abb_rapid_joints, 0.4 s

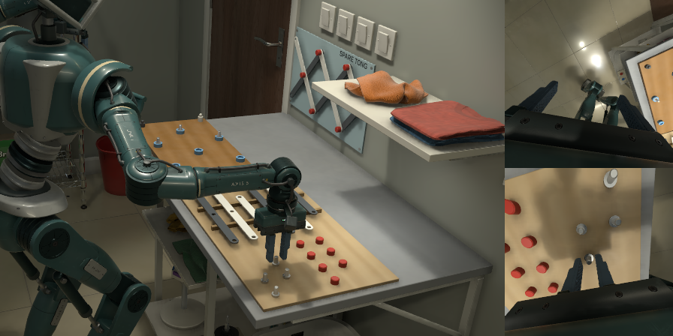R joints 117 123 -111 89 76 -91 83, 159 -674 37, 0 0 -100, -91 42 0, 24. L joints 116 81 -89 120 -72 111 -113, 331 358 253, 0 0 -100, 42 -91 0, 110. Torso joints 324. Base. Camera -916 -1443 862, 71 57 -42, 65 -76 7
T_ROB_R: MoveAbsJ [116.7,123.2,-111.1,88.7,75.6,-91.3,82.7], vmax, fine, tool0;
T_ROB_R: g_MoveTo 24.5;
T_ROB_L: MoveAbsJ [116.0,80.9,-88.9,120.0,-72.4,110.7,-112.6], vmax, fine, tool0;
T_ROB_L: g_MoveTo 110.0;
Set_torso [323.5];
Set_base [0.0,0.0,0.0];

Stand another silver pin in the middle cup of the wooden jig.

T_ROB_R: MoveAbsJ [116.8,123.3,-112.4,88.3,75.6,-90.1,82.8], vmax, fine, tool0;
